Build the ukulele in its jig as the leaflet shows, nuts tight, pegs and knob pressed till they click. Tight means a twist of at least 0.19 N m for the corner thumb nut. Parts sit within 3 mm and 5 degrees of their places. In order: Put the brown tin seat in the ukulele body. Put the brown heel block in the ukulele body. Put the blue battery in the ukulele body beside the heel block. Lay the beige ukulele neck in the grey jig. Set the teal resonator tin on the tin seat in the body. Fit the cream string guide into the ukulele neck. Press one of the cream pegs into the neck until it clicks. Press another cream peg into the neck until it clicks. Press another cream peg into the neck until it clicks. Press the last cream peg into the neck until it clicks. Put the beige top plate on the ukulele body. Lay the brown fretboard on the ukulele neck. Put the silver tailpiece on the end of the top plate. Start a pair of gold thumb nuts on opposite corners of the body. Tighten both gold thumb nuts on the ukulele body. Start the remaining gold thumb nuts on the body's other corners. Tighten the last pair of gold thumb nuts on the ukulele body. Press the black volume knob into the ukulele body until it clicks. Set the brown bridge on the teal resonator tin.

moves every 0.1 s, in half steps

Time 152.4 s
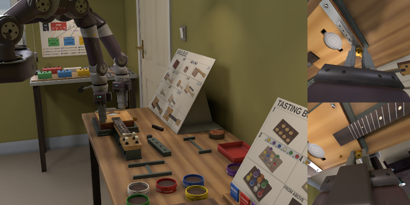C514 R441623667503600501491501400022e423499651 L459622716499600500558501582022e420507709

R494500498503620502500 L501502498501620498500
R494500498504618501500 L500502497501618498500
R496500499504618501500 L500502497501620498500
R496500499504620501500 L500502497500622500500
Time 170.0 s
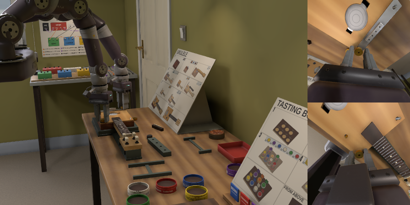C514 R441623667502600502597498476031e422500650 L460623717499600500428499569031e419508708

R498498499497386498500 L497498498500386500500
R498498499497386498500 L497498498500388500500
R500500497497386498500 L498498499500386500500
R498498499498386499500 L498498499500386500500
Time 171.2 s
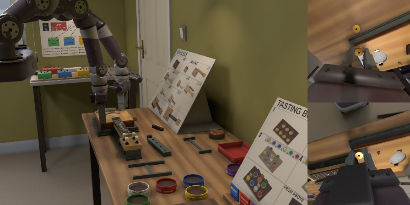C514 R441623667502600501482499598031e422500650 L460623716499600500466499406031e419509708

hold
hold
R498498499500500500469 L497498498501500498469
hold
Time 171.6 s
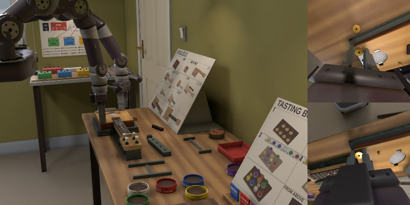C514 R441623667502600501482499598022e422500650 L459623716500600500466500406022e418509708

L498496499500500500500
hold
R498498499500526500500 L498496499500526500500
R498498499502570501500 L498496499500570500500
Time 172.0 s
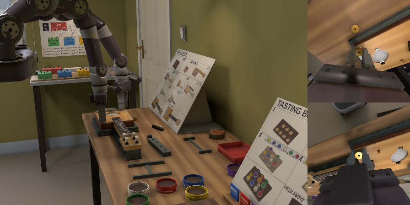C514 R441623667502600501496499600022e422500650 L459623716499600500453500412022e418509708

R498498499502602501500 L498496499500602500500
R498498499504612501500 L498496499500612500500
R498498499504614501500 L498496499500614500500
R497498498504614501500 L498498499500614500500
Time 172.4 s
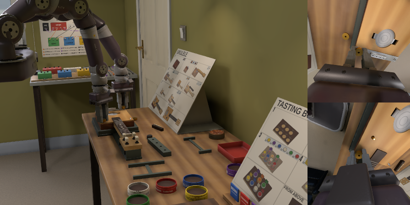C514 R441623667502600501571498570022e422500650 L460623716499600500403499475022e418508708

R497498498503614500500 L498498499500612500500
R497498498502614501500 L498496499500612500500
R497498498503612502500 L498496499500614500500
R497498498504614501500 L498496499500614500500
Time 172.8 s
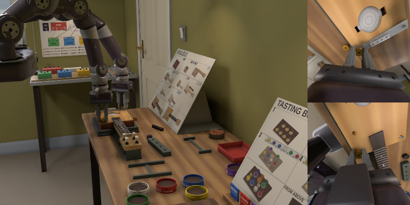C514 R441623667502600501600498494022e422500650 L460623716499600500417499556022e418509708

R495498496504614501500 L498496499500614500500
R495498496503612502500 L498496499500612500500
R495498496503614502500 L497496500500614500500
R495498496503614502500 L497496500500614500500
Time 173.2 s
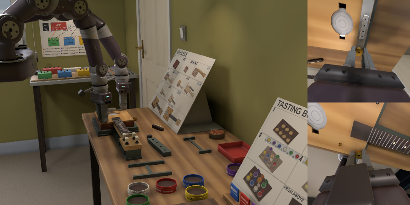C514 R441623667503600501562499421022e422500650 L460623716499600500486500599022e418509708

R494498498503614502500 L498496499500614500500
R494498498502614504500 L498496499500614500500
R494498498503614502500 L498496499500614500500
R494498498503614502500 L497496500500614500500
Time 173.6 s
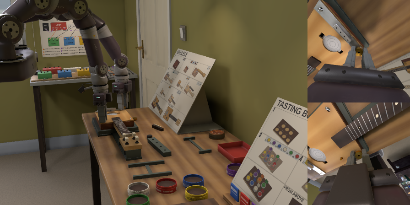C514 R442623667503600500481501402022e422500650 L460623716499600500566500576022e418509708

R494498498505614504500 L497496500500614500500
R494498498506612502500 L497496500500612500500
R494498498504614501500 L497496500500614500500
R496498499502612501500 L499496502500612500500
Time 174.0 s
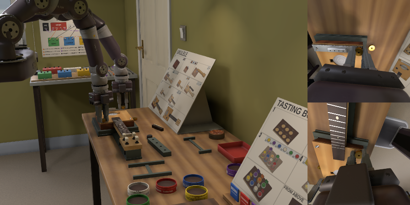C514 R441623667502600501415502448022e422500649 L459623716499600500600501502022e418509708

R494498501503614502500 L499498502500614500500
R494498501504616501500 L500496500500616500500
R496498499504614501500 L500496500500614500500
R497498500503614502500 L500496500500614500500
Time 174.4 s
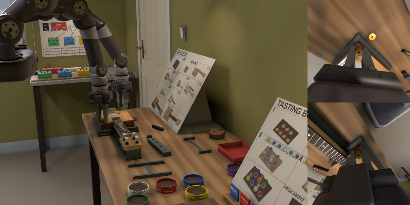C514 R441624667502600501405502530022e422500649 L459623716499600500567501426022e418509708

R497498500502588501500 L499496502500588500500
R497498500500544500500 L499496502500544500500
hold
hold
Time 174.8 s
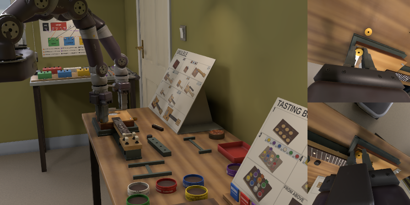C514 R441624667502600501418501557022e421500649 L459623716499600500542500409022e418509708

hold
R497498500500500500510 L500496500500500500510
R497498500500500500509 L500496500500500500509
hold
hold
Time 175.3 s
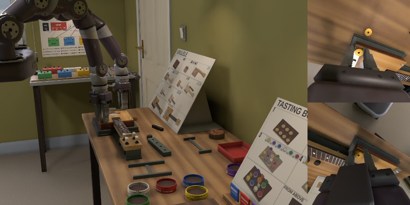C514 R441623667502600501418501557031e421500650 L460623717499600500542500409031e418509708

R498500499500474500500 L497498498500474500500
R500500497500428500500 L497498498500428500500
R500498497498396499500 L498498499500396500500
R498498499498386499500 L498498499500386500500
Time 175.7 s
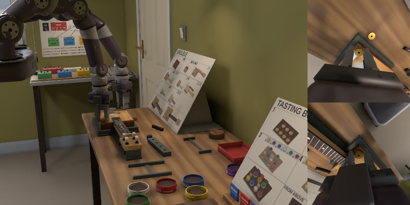C514 R441624667502600501401502516031e422500649 L460623717499600500577500437031e418509708

R497498500498384499500 L498498499500384500500
R498498499498384499500 L497498498500384500500
R498498499498384499500 L497498498500384500500
R498498499498384499500 L498498499502384501500
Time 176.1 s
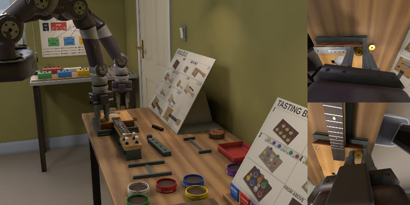C514 R441624667502600501423502436031e422500649 L460623716500600499599500517031e418509708

R498498499497384498500 L498498499502384501500
R498498499497384498500 L498498499500384500500
R498498499498386499500 L498498499500386500500
R498498499498386499500 L497498498500386500500
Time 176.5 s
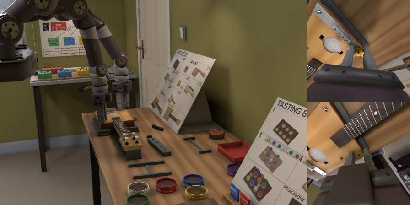C514 R441624667502600501498501400031e422500650 L460623717499600500552500585031e418509708

R500498497498384499500 L498498496500384500500
R500498497497384498500 L498498499500384500500
R498498499497384498500 L498498499500384500500
R497498500498386499500 L498498499500386500500
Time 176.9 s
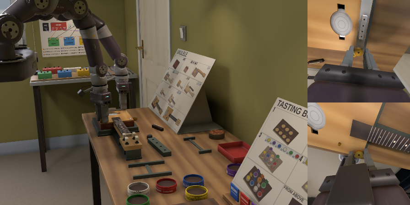C514 R441624667503600501575499434031e422500650 L460623716499600500469500595031e418509708

R498498499497386500500 L498498499498386499500
R500498497497386498500 L498498499498386499500
R498498499497384498500 L498498499500384500500
R498498499498384499500 L497498498500384500500
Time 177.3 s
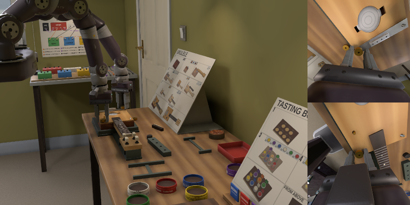C514 R441624667502600501599498513031e422500650 L460623716499600500408500539031e418509708

R498498499498386499500 L497498498500386500500
R498500499497384498500 L498498499500384500500
R498500499498410499500 L498498499500410500500
R498498499500456500500 L498498499500456500500
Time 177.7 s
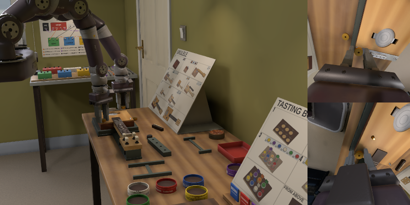C514 R441624667502600501561498579031e422500650 L459623716499600500407499462031e418509708

hold
L498498499500500500500
hold
R500498497500500500469 L498498499500500500469
hold
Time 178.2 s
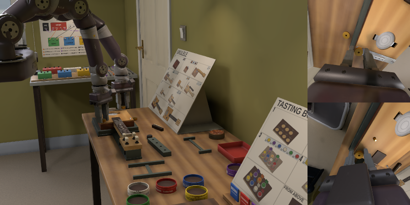C514 R441624667502600501557498582023e422500650 L459623717499600500410499457023e418509708

hold
hold
R497498498500524500500 L498496499500526500500
R497500498500568500500 L498498499500570500500
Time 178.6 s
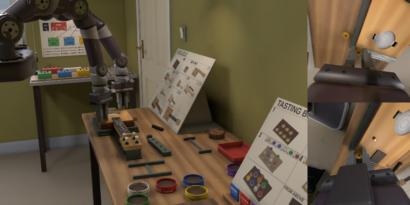C514 R441624667502600501562498578022e422500650 L459623716499600500407499464022e418509708

R497500498502600501500 L498498499500600500500
R497500498503610500500 L498498499500608500500
R497498498504612501500 L498498499500612500500
R497498498504612501500 L498498499498610499500
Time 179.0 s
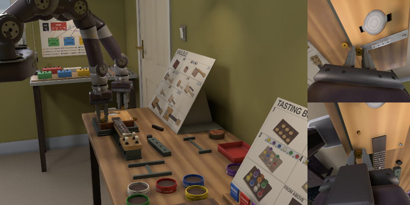C514 R441624667502600501599498512022e422500650 L460623716499600500408499540022e418509708

R497498498502612501500 L498498499498612499500
R497498498502610501500 L498498499501610498500
R497500498503610502500 L498498499501610498500
R495498496503614502500 L497498500500612500500
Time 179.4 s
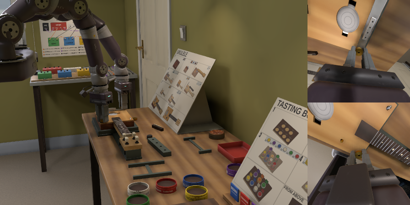C514 R441624667503600501576499435022e422500650 L460623716499600500467500594022e418509708

R494498498503612502500 L497498500500610500500
R494498498503610502500 L497498500500610500500
R494498498503610502500 L497496500500610500500
R494498498503612502500 L497498500500612500500
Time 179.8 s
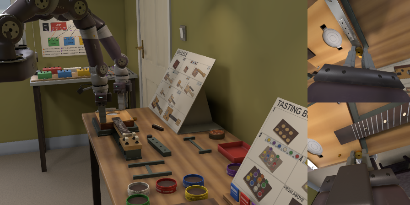C514 R441624667503600501503501400022e421500650 L460623716499600500547501588022e418509708

R494498498503612502500 L497498500500612500500
R494498498503612502500 L499498502500612500500
R494498498504612501500 L499498502500612500500
R496498499504614501500 L499498502500612500500
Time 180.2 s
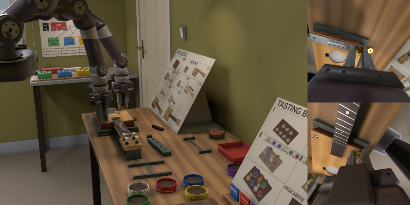C514 R441624667502600501429502429022e421500650 L459623716499600500597501526022e418509708

R496498499503614502500 L499498502501614498500
R496498499503614502500 L500498500500614497500
R497500498502590501500 L497498500500588500500
R497500498500546500500 L496498499500546500500
